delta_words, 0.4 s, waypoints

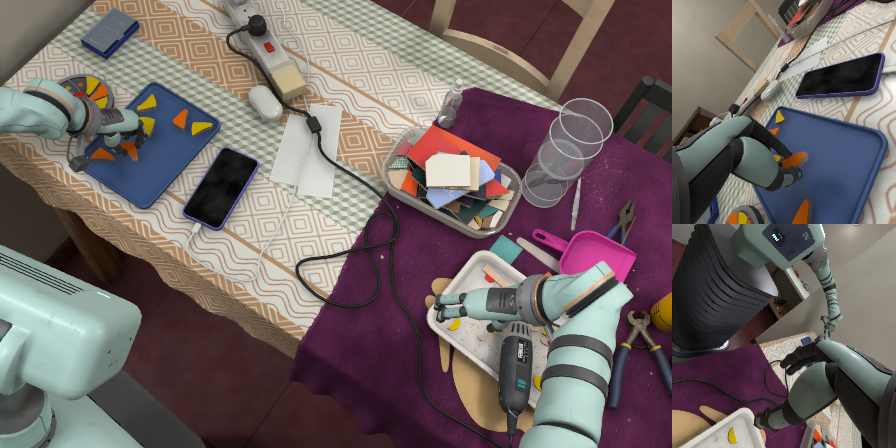R 249 983 333, -9 99 9, -97 -11 21, 61, tips 12 3 105, 18 76 105, 3 76 105. L -281 1110 675, 0 100 0, -81 0 -59, 6, tips 13 -26 104, 13 -53 106, 5 -36 58. Base. Camera 1155, 6 90 44, 100 -7 0

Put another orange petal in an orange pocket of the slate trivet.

R right 0 tipaway 0 open 1t500500500i499501500m500500500 L left 84 up 2 away 112 tipaway 7 cw 4 tipright 5 close 6t500495499i501506498m500500500 B500500500
